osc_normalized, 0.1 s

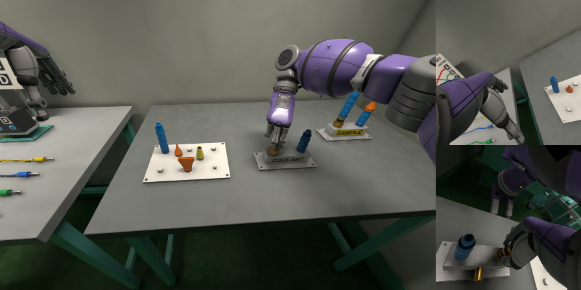R 511 -316 89, 0 0 -100, -77 63 0, 22, tips 14 28 124, 24 65 125, 7 66 126, -10 40 66. L 577 184 262, 0 0 -100, -100 0 0, 96, tips 15 12 123, 21 -106 124, 4 -106 125, -13 -107 122. Camera 194 -26 397, 73 -23 -64, -30 -95 0

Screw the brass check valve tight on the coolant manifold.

[0.000, 0.000, 0.000, -0.001, 0.000, -0.218, 0.55, 0.003, -0.012, 0.001, 0.001, -0.011, 0.003, 0.000, 0.000, 0.000, 0.000, 0.000, 0.000, 0.000, 0.000, 0.000, 0.000, 0.000, 0.000, -1.00, 0.000, 0.000, 0.000, 0.000, 0.000, 0.000, 0.000, 0.000, 0.000, 0.000, 0.000, 0.000]
